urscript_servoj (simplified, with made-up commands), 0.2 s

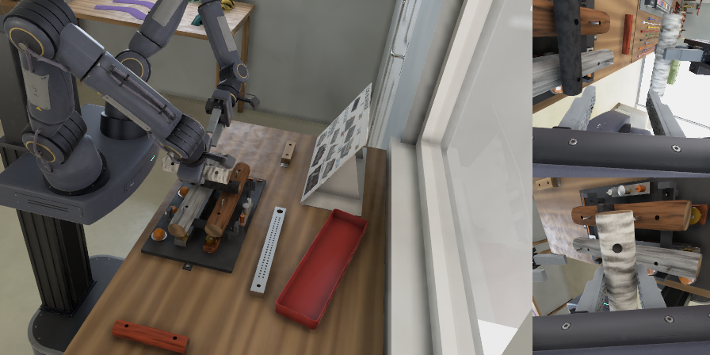R joints 4 18 0 114 22 52 -18, 392 -125 234, -1 60 -80, 0 -80 -60, 33. L joints 22 27 16 124 51 49 -48, 362 55 227, 0 -89 -45, 0 -45 89, 58. Torso joints 575. Base. Camera 686 -1027 910, -12 80 -58, 97 21 9
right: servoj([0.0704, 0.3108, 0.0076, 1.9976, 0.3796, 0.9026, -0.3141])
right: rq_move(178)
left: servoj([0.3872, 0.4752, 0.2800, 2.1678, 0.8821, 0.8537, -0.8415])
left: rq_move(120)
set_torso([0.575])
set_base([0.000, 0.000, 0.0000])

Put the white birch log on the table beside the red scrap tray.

right: servoj([-0.1605, 0.2685, -0.0951, 1.9617, -0.0577, 0.9261, 0.0999])
right: rq_move(255)
left: servoj([0.1898, 0.3868, 0.2045, 2.1563, 0.6799, 0.7284, -0.5423])
set_base([0.000, 0.000, -0.0001])
